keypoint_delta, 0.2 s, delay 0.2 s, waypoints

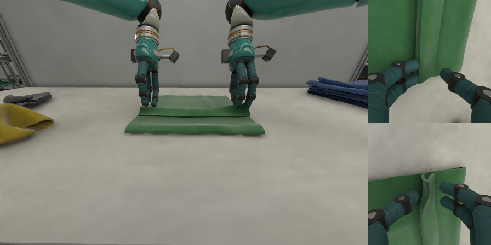R 145 96 334, 1 92 -38, -4 -38 -92, 29, tips 0 -23 146, 12 22 147, -12 22 147. L -97 95 343, -1 92 -39, -1 -39 -92, 28, tips 0 23 146, 12 -22 147, -12 -22 146. Base. Head 0 25. Camera 943, 0 42 91, 100 0 0

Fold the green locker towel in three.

R501496501498505516498495488t500492500i500509500m500508500 L500496502500494486500506514t500508500i500491500m500492500 B500500500 E500500
